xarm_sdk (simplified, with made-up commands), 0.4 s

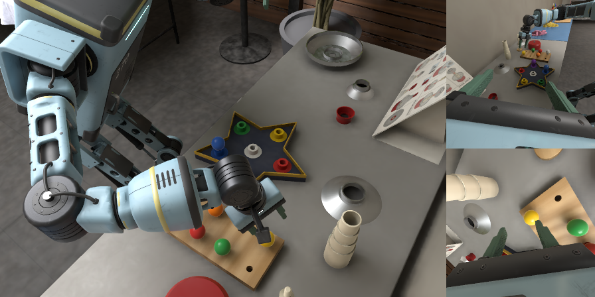R 571 -404 117, 29 15 -94, -72 -62 -32, 60. L 541 197 329, 8 -93 -35, -95 4 -32, 110. Base. Camera 603 -795 838, -19 62 -76, 98 20 -8
right.set_servo_cartesian([571.4, -404.3, 117.3, -161.2, -4.0, -50.7])
right.set_gripper_position(464)
left.set_servo_cartesian([541.0, 196.9, 328.9, -137.7, -62.0, -130.9])
left.set_gripper_position(850)
base.move(0.0, 0.0, 0.0)

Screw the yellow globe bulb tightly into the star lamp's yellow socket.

right.set_servo_cartesian([567.0, -408.6, 100.0, -179.9, -1.0, -26.1])
left.set_servo_cartesian([540.9, 197.0, 329.0, -137.7, -62.0, -131.0])
